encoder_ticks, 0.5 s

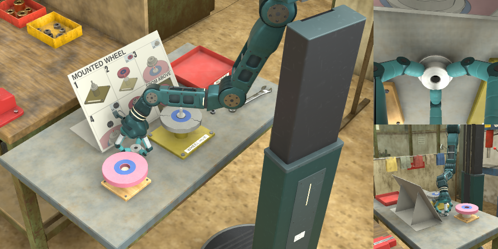R joints -52 13 77 20 -55 148, 325 361 8, 0 0 -100, -21 -98 0, 36, tips 0 -27 136, 23 13 136, -22 13 136. Torso joints 813. Base. Camera -1026 1017 1392, 64 -41 -65, -53 -85 1
1459,2195,2928,2278,1423,3728,36,0,-27,136,23,13,136,-22,13,136,813,0,0,2048

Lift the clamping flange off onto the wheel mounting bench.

1458,2192,2981,2265,1374,3749,42,0,-30,135,26,15,135,-26,15,136,813,0,0,2048
